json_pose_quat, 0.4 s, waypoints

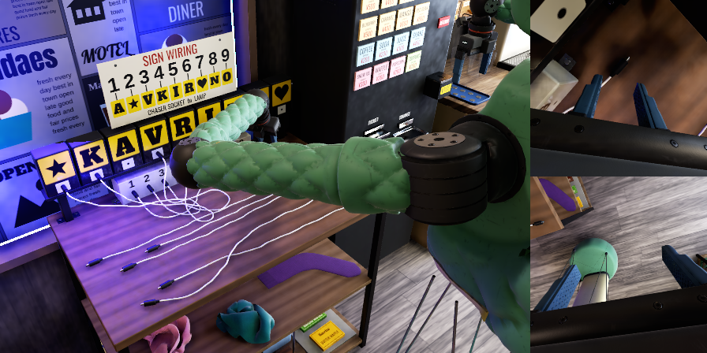R 507 -402 366, 0 0 -100, 0 -100 0, 110. L 937 44 73, 23 -35 -91, -83 -55 0, 43. Base. Camera -306 800 928, 71 -42 -57, -53 -85 -2
{"right": {"position": [0.507, -0.402, 0.366], "rotation": [0.000, 1.000, 0.000, -0.001], "gripper": 0.110}, "left": {"position": [0.937, 0.044, 0.073], "rotation": [0.100, 0.861, -0.461, 0.190], "gripper": 0.043}, "base": [0.000, 0.000, 0.000]}

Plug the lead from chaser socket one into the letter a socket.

{"right": {"position": [0.508, -0.402, 0.366], "rotation": [0.001, 1.000, 0.000, 0.000]}, "left": {"position": [0.950, 0.025, 0.027], "rotation": [0.107, 0.852, -0.477, 0.189]}}
